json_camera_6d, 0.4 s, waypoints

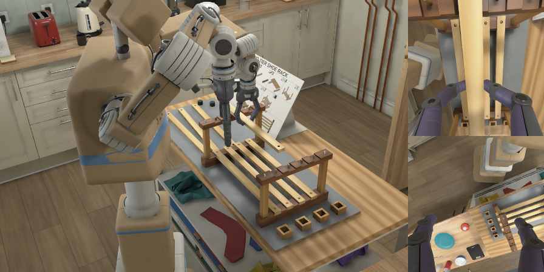R 56 -26 1237, 5 85 53, -6 -53 85, 126, tips 0 -74 146, 0 74 147. L 167 -59 1787, 4 85 53, 89 -27 36, 21, tips 0 17 145, 0 -20 146. Base. Camera 1161, -5 -85 -53
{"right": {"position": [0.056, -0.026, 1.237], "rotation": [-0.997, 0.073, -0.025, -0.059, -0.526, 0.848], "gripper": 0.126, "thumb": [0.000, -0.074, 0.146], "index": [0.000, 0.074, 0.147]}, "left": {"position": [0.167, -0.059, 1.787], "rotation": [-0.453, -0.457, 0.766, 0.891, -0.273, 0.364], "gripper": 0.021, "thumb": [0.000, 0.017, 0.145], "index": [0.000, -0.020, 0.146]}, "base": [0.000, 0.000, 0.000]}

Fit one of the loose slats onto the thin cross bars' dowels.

{"right": {"position": [0.057, -0.025, 1.236], "rotation": [-0.997, 0.073, -0.025, -0.060, -0.527, 0.848], "gripper": 0.126, "thumb": [0.000, -0.074, 0.146], "index": [0.000, 0.074, 0.147]}, "left": {"position": [0.192, -0.017, 1.728], "rotation": [-0.452, -0.452, 0.769, 0.891, -0.274, 0.363], "gripper": 0.006, "thumb": [0.000, -0.013, 0.129], "index": [0.000, 0.024, 0.117]}, "base": [0.000, 0.000, 0.000]}
